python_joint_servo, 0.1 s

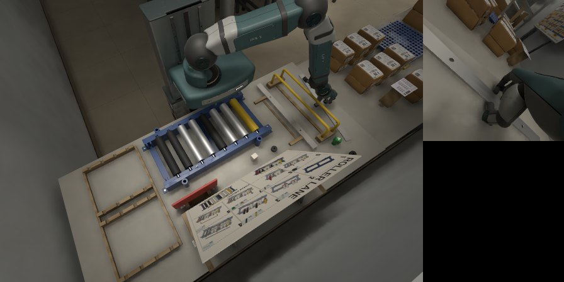R joints -66 64 94 -16 -13, 298 552 -4, 13 -3 -99, 24 97 0, 11, tips 17 26 107, 18 64 107, 5 40 64. Torso joints 742. Base. Camera 587 -244 902, -40 19 -90, 49 87 -3
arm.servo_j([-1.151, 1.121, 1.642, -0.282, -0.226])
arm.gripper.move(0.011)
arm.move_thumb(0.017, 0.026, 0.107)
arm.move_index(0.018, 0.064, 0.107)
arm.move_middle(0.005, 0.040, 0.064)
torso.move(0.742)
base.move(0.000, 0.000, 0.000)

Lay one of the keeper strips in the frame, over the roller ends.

arm.servo_j([-1.150, 1.128, 1.637, -0.278, -0.227])
arm.gripper.move(0.000)
arm.move_thumb(0.017, 0.033, 0.104)
arm.move_index(0.019, 0.055, 0.104)
arm.move_middle(0.005, 0.041, 0.065)
